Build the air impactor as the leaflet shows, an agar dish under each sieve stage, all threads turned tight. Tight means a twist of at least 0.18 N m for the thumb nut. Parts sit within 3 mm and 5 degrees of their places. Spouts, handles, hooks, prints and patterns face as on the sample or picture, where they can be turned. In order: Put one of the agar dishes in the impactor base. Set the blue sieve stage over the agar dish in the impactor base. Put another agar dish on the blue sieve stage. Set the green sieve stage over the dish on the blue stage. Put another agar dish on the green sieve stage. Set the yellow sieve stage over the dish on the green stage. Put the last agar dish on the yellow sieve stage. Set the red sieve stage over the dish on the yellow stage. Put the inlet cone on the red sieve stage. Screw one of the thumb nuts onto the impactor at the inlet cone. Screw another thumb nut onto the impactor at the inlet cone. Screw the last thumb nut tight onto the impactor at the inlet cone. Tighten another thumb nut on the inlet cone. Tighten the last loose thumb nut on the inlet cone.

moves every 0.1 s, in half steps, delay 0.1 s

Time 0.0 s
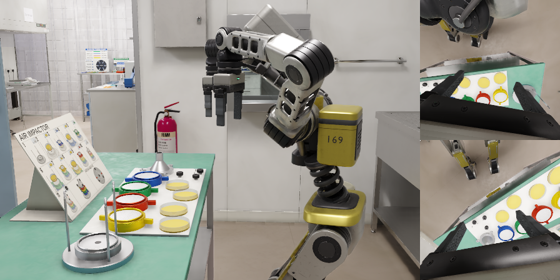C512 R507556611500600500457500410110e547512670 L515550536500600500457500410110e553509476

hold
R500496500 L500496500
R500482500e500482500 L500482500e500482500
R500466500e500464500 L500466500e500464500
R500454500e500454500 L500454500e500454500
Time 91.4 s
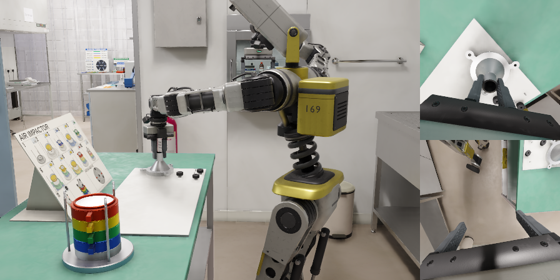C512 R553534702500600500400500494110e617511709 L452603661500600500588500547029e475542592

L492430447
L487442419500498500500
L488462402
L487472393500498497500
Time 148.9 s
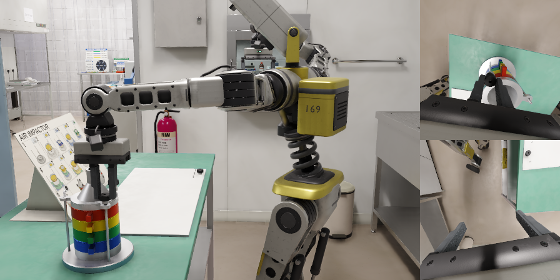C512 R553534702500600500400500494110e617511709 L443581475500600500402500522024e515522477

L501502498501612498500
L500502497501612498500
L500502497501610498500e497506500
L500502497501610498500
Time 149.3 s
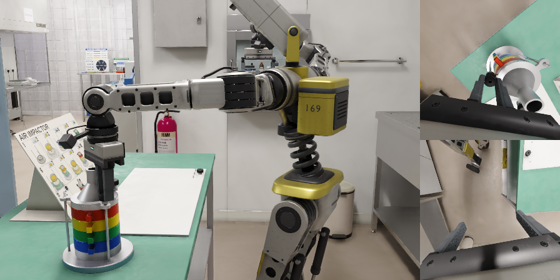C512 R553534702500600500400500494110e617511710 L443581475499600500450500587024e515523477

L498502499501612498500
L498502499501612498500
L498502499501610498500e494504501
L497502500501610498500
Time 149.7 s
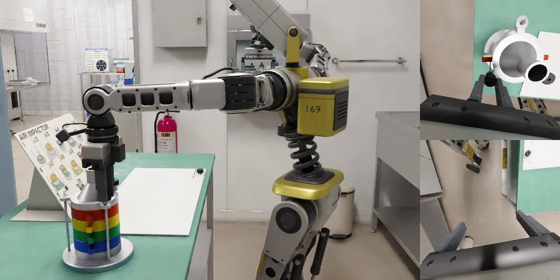C512 R553534702500600500400500494110e617511709 L443581475499600500529500596024e515524477

L497502500500612497500
L497502500500612497500e494510501
L497502500501612498500
L499502502500612497500
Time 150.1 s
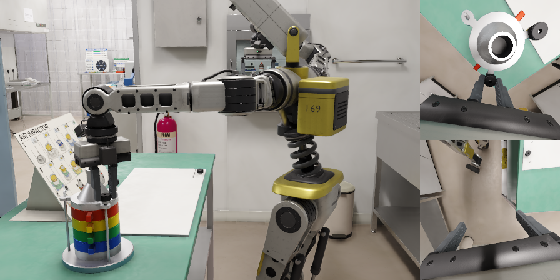C512 R553534702500600500400500494110e617511709 L443581474499600500590501544024e515525477

L499502502500610497500
L497502503500610497500e496502502
L497502503500612497500
L500502503500612497500
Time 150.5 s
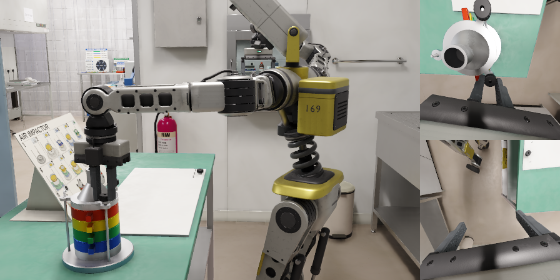C512 R553534702500600500400500494110e617511709 L442581474499600500589501454024e515525477

L500502503500612497500e494506501
L500502503500612497500
L500502503500604497510
L500502503500564497509
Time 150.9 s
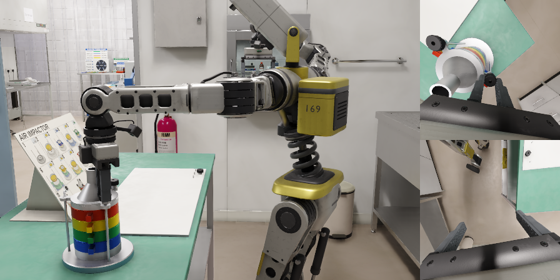C512 R553534702500600500400500494110e617511709 L442581475499600501528501404034e515526477

L502502501498524499500
hold
L501500498500492500500
L498500499500452500500e497504500
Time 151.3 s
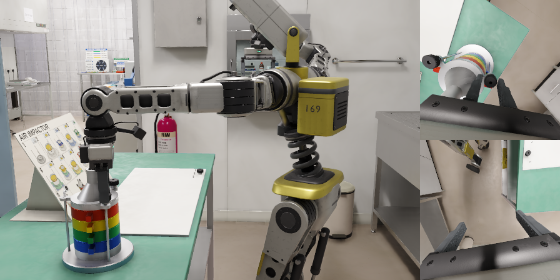C512 R553534702500600500400500494110e617511709 L442582475500600500520500402033e515526477

L498500499500412500500
L500500500498392499500
L500498500498388499500e500502500
L499500502499386502500
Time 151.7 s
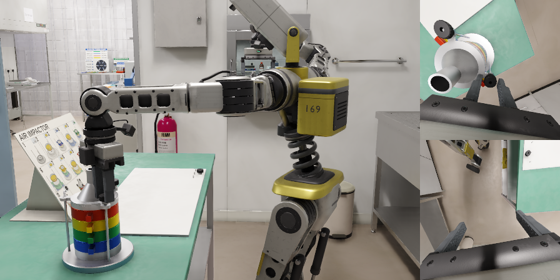C512 R553534702500600500400500494110e617511709 L442582475501600500573499432033e514525477

L500500500499386502500
L503500500500388500500
L500500500500388500500e500502500
L500500500500388500500
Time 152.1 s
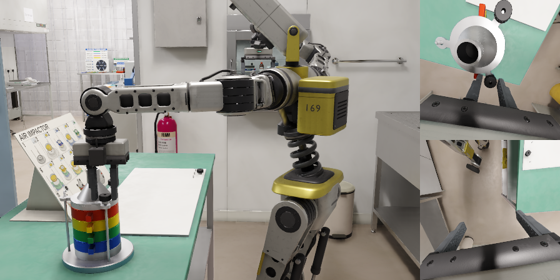C512 R553534702500600500400500494110e617511710 L442582475500600500600500509033e514525477

L500500500499388502500
L500500500497388500500
L500500500500388500500e500504500
L500500500500388500500
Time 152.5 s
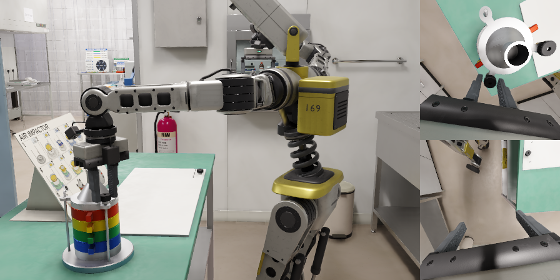C512 R553534702500600500400500494110e617511710 L442582475500600500560500580033e514524477

L500500500500386500500
L500500500499386502500
L500500500497388500500e500500500
L500500500498388499500
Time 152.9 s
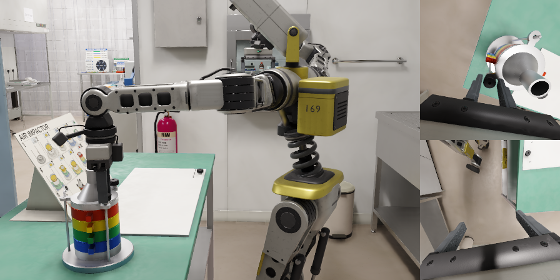C512 R553534702500600500400500494110e617511709 L442582475500600500481500598033e514524477

L500500500500388500500
L500500500500388500500
L500500500499388502500e500498500
L500500500499386502500
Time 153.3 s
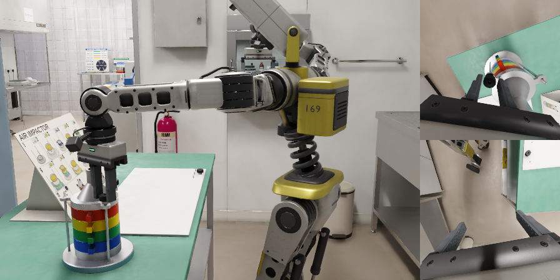C512 R553534702500600500400500494110e617511709 L442582475500600500410500543033e514523477

L500500500500386500500
L500500500500388500500e497498500
L500500500498388499500
L500500500498388499500e500504500
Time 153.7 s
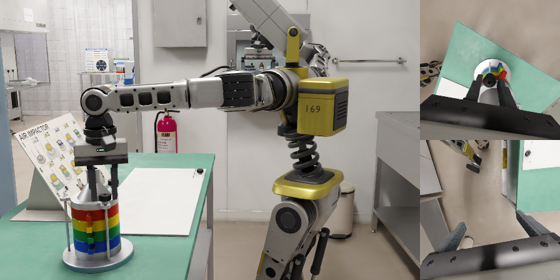C512 R553534702500600500400500494110e617511709 L442582475500600500408500461033e514523477

L500500500500388500500
L500500500499388502500
L500500500499394502500
L500500500500434500500
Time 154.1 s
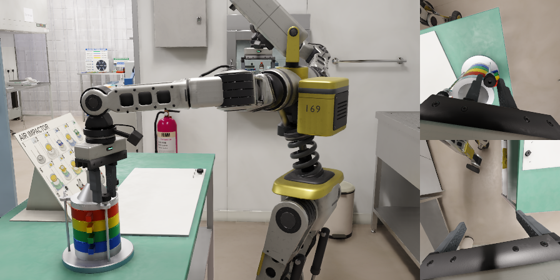C512 R553534702500600500400500494110e617511709 L442582475500600500457500410033e514522477

L500500500500476500500
hold
L500500500500500500481
hold
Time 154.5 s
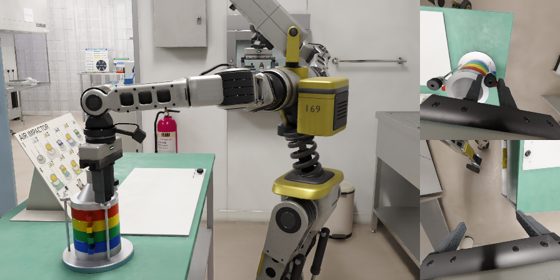C512 R553534702500600500400500494110e617511709 L442582475500600500475500403033e514522477

hold
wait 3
L500500500500546500500e498508499
L500500500501594498500
L500500500501612498500
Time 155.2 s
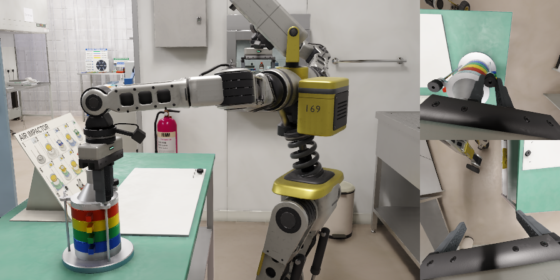C512 R553534702500600500400500494110e617511709 L442582475500600500463500407024e514522477

L500500500501612498500
L498500499501612498500e500506500
L498500499501612498500
L498500499501612498500
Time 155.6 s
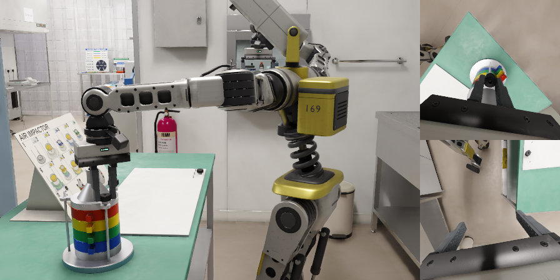C512 R553534702500600500400500494110e617511710 L442582475500600500407499464024e515523477

L498500499501614498500e497504500
L498500499501614498500
L498500499501612498500
L497500497500612497500e494510501
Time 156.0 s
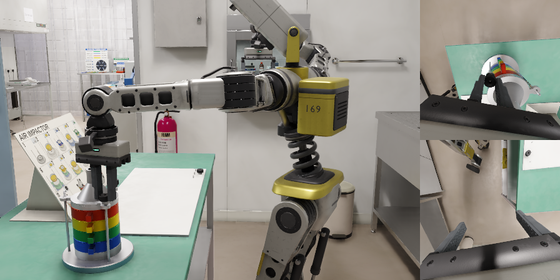C512 R553534702500600500400500494110e617511709 L443582475499600500411499546024e515523477

L496500499500612497500
L496500499500614497500
L496500499500614497500
L496500499500612497500e496504502
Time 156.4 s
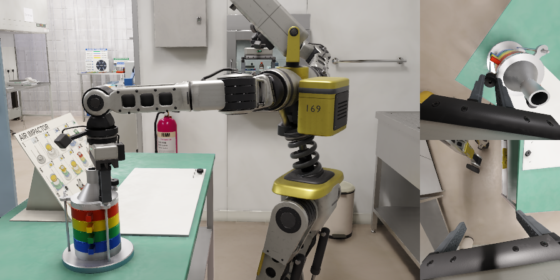C512 R553534702500600500400500494110e617511709 L443582475499600500474500597024e515524477

L497500500500612497500
L496500502500614497500
L496500502498614499500e494506501
L496500502498612499500
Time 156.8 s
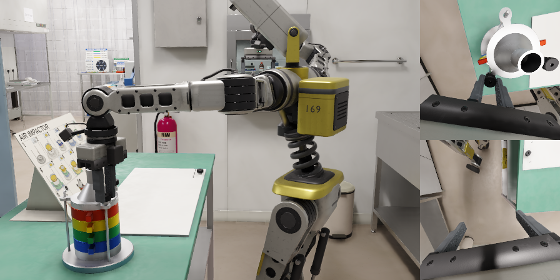C512 R553534702500600500400500494110e617511709 L443582475500600500554500584024e515524477

L496500502498612499500
L496500502500614500500
L497500503500614500500e497506500
L497500503500614500500
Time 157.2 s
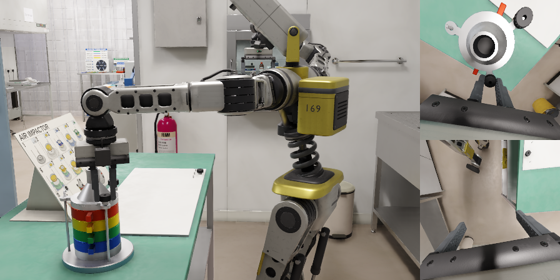C512 R553534702500600500400500494110e617511710 L443582475500600500600500506024e515525477

L497502503500612500500
L497502503500612500500e497502500
L497502503501614498500
L499502502501614498500
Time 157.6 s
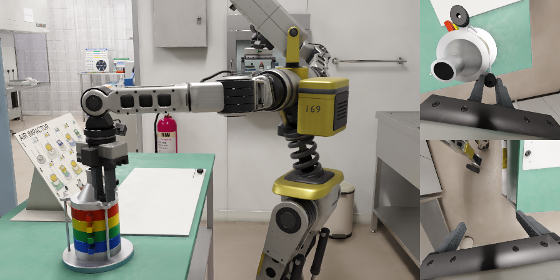C512 R553534702500600500400500494110e617511709 L442582475500600500578500438024e515525477

L499502502501606498510e497508500
L499502502501566498500
L500500500500524500500
hold
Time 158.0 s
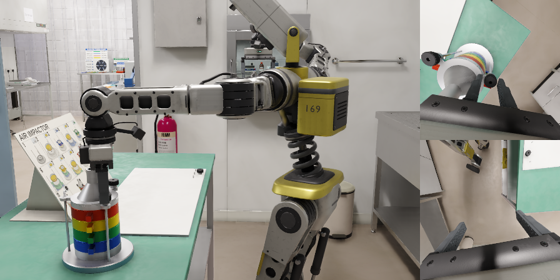C512 R553534702500600500400500494110e617511709 L442582475500600500518500402034e514527477

L502500501500492500500
L500500500500454500500
L500500500500412500500
L500500500500392500500
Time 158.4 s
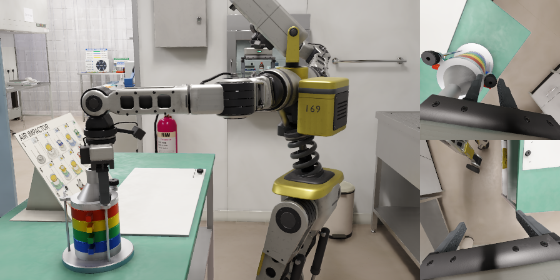C512 R553534702500600500400500494110e617511709 L442582475500600500531500405034e515526477

L500500500500388500500e497500500
L500500500498386499500
L500500500498386499500
L500500500500388500500e503502500
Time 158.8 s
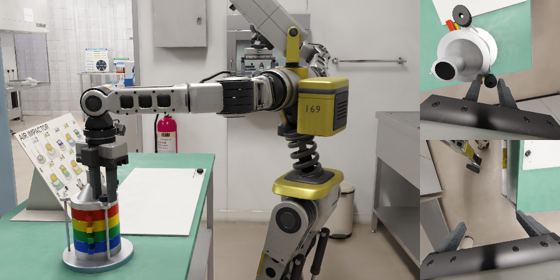C512 R553534702500600500400500494110e617511709 L442582475500600500591500458034e514525477

L500498500499388502500
L500498500499388502500
L500500500499388502500
L500500500500388500500e500500500
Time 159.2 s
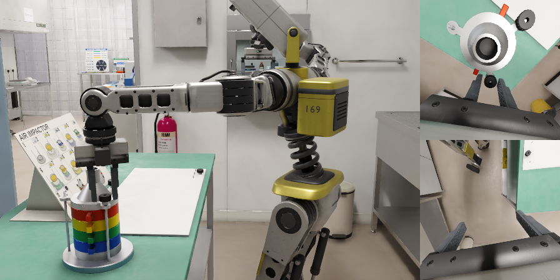C512 R553534702500600500400500494110e617511709 L442582475500600500592500539034e514525477

L500500500500388500500
L500500500500388500500
L500500500498388499500e500502500
L500500500498388499500
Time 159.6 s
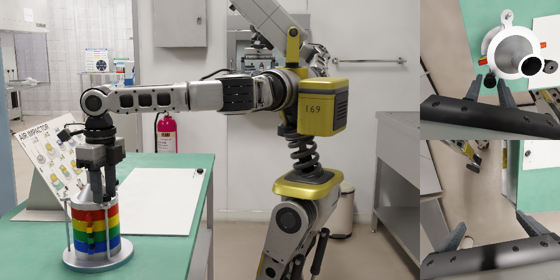C512 R553534702500600500400500494110e617511709 L442582475500600500533500594034e514524477

L500500500499388502500
L500500500499386502500
L500500500500386500500e500502500
L500500500500388500500
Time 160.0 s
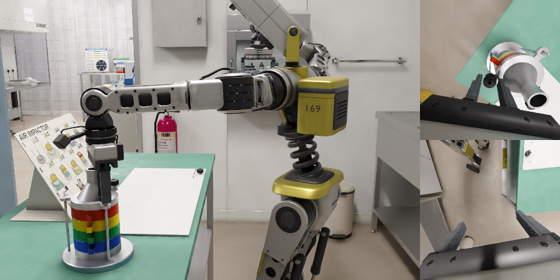C512 R553534702500600500400500494110e617511710 L442582475500600500452500588034e514523477

L500500500498388499500
L500498500498388499500
L500500500499388502500e500498500
L500500500499388502500
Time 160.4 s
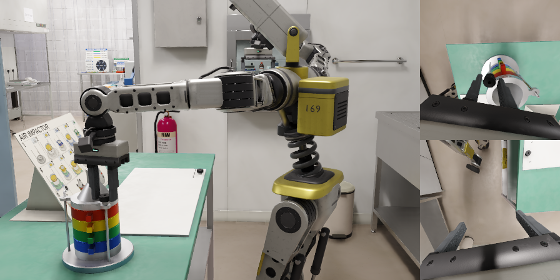C512 R553534702500600500400500494110e617511709 L442582475500600500401500513034e514523477

L500500500500388500500
L500500500500388500500e497498500
L500500500498388499500
L500500500500388500500e500500500
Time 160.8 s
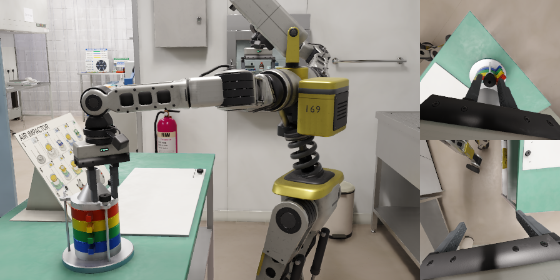C512 R553534702500600500400500494110e617511709 L442582475500600500417500444034e514522477

L500500500500394500500
L500500500500432500500
hold
L500500500
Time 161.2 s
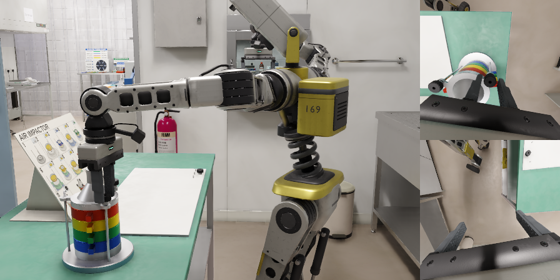C512 R553534702500600500400500494110e617511709 L442582475500600500473500404034e514522477

L500500500500500500480
hold
hold
hold
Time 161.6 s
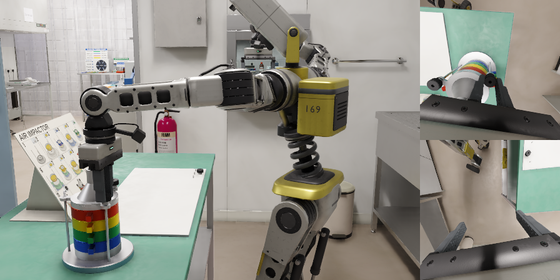C512 R553534702500600500400500494110e617511709 L442582475500600500475500403024e514522477

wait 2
L500500500500548500500
L500500500500594500500e501508498
L500500500500610500500
L500500500500612500500
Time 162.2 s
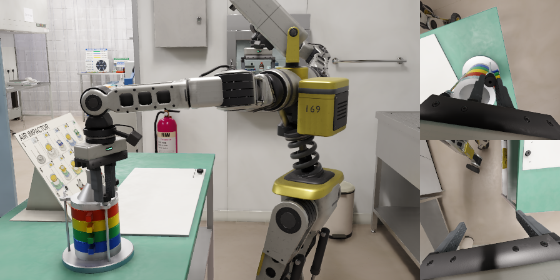C512 R553534702500600500400500494110e617511709 L442582475500600500436500423024e514522477

L498500499500612500500
L498500499501612498500e500506500
L498500499501612498500
L498500499501612498500
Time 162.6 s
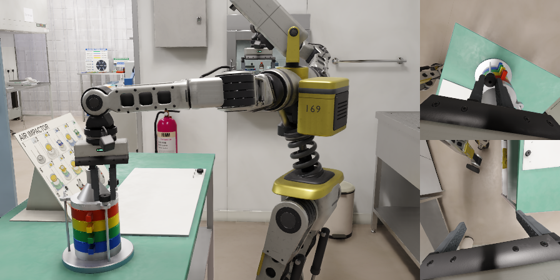C512 R553534702500600500400500494110e617511710 L443582475500600500400500506024e515523477

L498500499501614498500e497504500
L497500497501614498500
L497500497501612498500
L496500499501612498500e494508501
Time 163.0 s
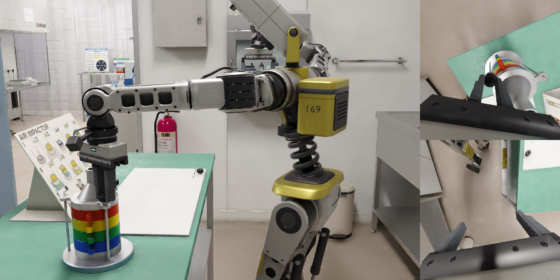C512 R553534702500600500400500494110e617511709 L443582475499600500430500571024e515523477

L496500499501612498500
L496500499501612498500
L496500499501614498500
L494500501501614498500e494510501
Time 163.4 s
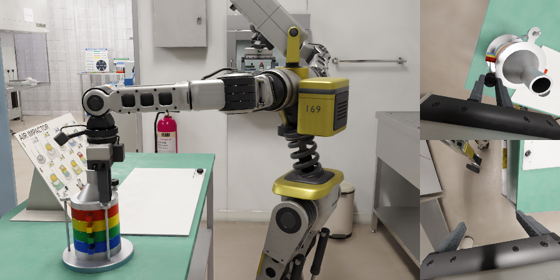C512 R553534702500600500400500494110e617511709 L443582475499600500516500599024e515524477

L496500502501612498500
L496500502501612498500
L496500502501614498500
L496500502501614498500e492508501
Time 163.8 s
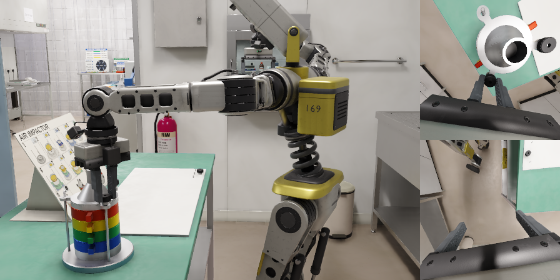C512 R553534702500600500400500494110e617511709 L443582475499600500578501563024e515525477

L497500503500612497500
L497500503500612497500
L497500503500614497500
L497500503500614497500e493504502
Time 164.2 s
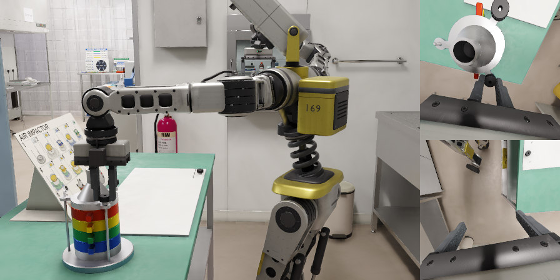C512 R553534702500600500400500494110e617511710 L443582475499600500599501485024e515525477

L497500503500612497500
L499500504500612497500
L500500503500612497500e494506501
L500500503500606497510
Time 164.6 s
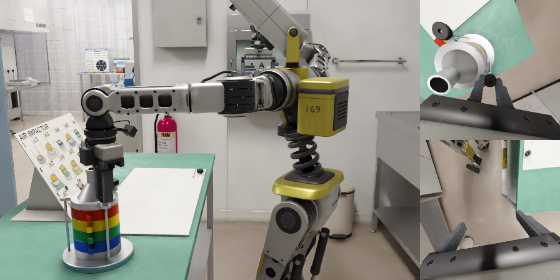C512 R553534702500600500400500494110e617511709 L442582475499600501546501411024e515526477

L500500503500568497509
hold
hold
L500500497498492499500
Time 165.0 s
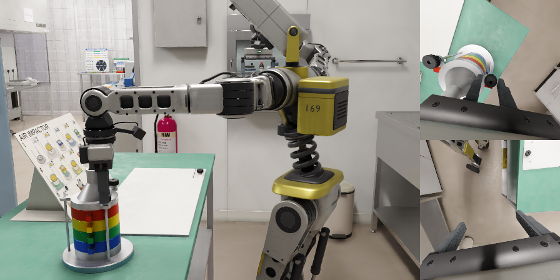C512 R553534702500600500400500494110e617511710 L442582475500600500518500402033e514526477

L500500500500454500500
L500500500499412502500
L500500500499392502500e498504499
L500500500500388500500
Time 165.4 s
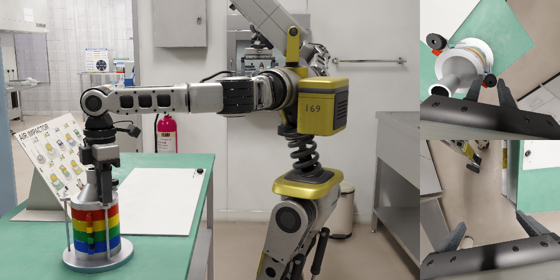C512 R553534702500600500400500494110e617511710 L442582475500600500557500418033e514525477

L500500500500386500500
L500500500498386499500
L500500500500388500500e500502500
L500500500499388502500
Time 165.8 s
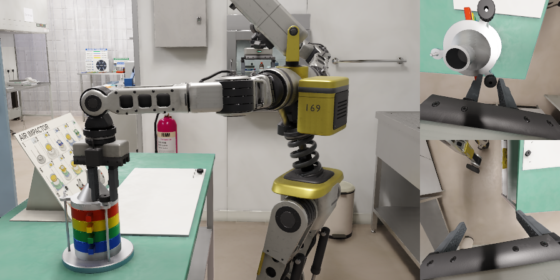C512 R553534702500600500400500494110e617511710 L442582475500600500600500498033e514525477

L500500500497388500500
L500500500500388500500
L500500500500388500500e500502500
L500500500500388500500
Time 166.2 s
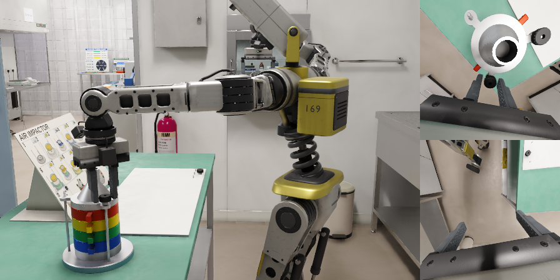C512 R553534702500600500400500494110e617511709 L442582475500600500576500565033e514525477

L500500500499388502500
L500500500497386500500
L500500500500386500500e500500500
L500500500500388500500
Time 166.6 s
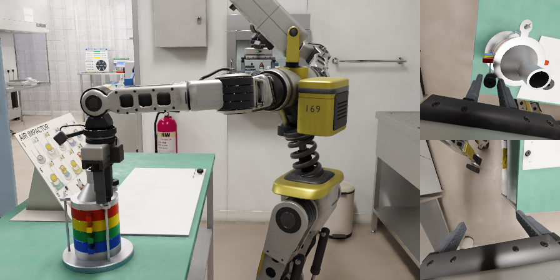C512 R553534702500600500400500494110e617511709 L442582475500600500491500600033e514524477

L500500500500388500500
L500500500497388500500e500500500
L500500500497388500500
L500500500500388500500
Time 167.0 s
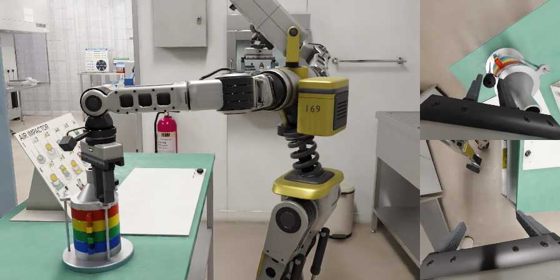C512 R553534702500600500400500494110e617511709 L442582475500600500427500569033e514524477

L500500500500386500500
L500500500500386500500e500500500
L500500500500388500500
L500500500500388500500
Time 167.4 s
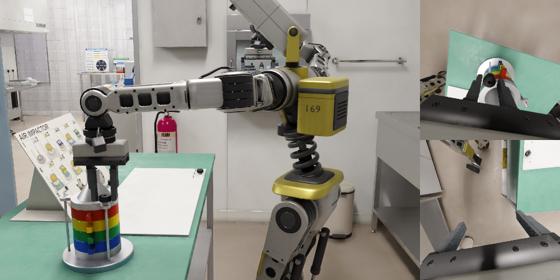C512 R553534702500600500400500494110e617511709 L442582475500600500400500492033e514523477

L500500500498388499500e502496501
L500500500497388500500
L500500500497388500500e500498500
L501500498500394500500
